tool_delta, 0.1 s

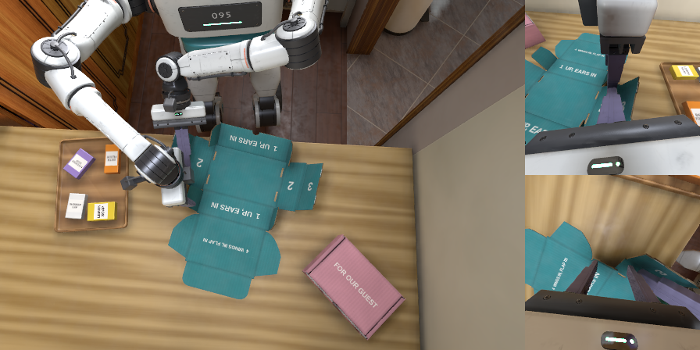R -193 918 166, 5 100 -1, -14 2 99, 70. L -200 910 234, 2 68 -73, -98 -12 -14, 0. Base. Camera 983, 1 98 22, 100 -1 0

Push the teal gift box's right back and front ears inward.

R500496490500500500499 L513486493499497504540 B500500500
